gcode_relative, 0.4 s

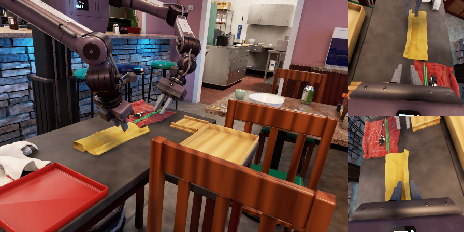R 472 -172 73, -18 54 -82, 98 -1 -22, 21. L 479 34 74, -18 -57 -81, -98 0 22, 21. Base. Camera 987 -743 379, -47 82 -33, 85 52 8

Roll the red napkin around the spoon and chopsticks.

T1 G91 G1 X-11.8 Y50.7 Z5.6 A-0.9 B-4.2 C0.5 S20.6
T2 G91 G1 X-12.2 Y46.9 Z6.0 A-0.4 B-4.1 C0.1 S20.6
